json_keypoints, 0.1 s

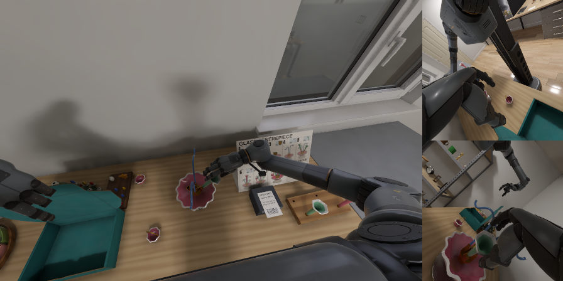R 430 -85 224, 6 58 -81, -22 80 55, 77, tips 17 0 123, 28 93 124, 6 93 125, -13 40 66. L 321 386 416, -1 0 -100, 46 89 0, 47, tips 17 -3 124, 27 -89 125, 6 -44 75, -13 -40 66. Base. Head -10 48. Camera 128 -13 797, 66 -12 -74, -18 -98 0
{"right": {"points": [422.9, -154.0, 322.2, 440.5, -123.5, 197.7, 419.2, -45.8, 251.3], "thumb": [16.8, -0.1, 123.2], "index": [27.8, 93.2, 124.4], "middle": [5.6, 93.2, 124.8], "ring": [-13.1, 40.3, 66.5]}, "left": {"points": [321.8, 386.1, 535.7, 336.0, 416.2, 415.6, 305.5, 356.6, 415.7], "thumb": [16.6, -3.2, 123.6], "index": [27.4, -89.3, 125.0], "middle": [5.6, -44.1, 74.9], "ring": [-13.1, -40.1, 66.3]}, "base": [0.0, 0.0, 0.000], "head": [-0.176, 0.838]}

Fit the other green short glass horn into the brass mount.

{"right": {"points": [421.1, -172.9, 348.0, 436.5, -143.6, 222.9, 413.8, -65.8, 275.9], "thumb": [16.7, 0.2, 123.2], "index": [27.8, 92.9, 124.3], "middle": [5.6, 93.5, 124.8], "ring": [-13.2, 40.3, 66.6]}, "left": {"points": [321.5, 385.7, 535.9, 335.7, 415.8, 415.8, 305.2, 356.3, 415.9], "thumb": [16.9, -2.8, 123.6], "index": [27.3, -89.8, 125.0], "middle": [5.6, -44.1, 75.0], "ring": [-13.4, -40.1, 65.6]}}
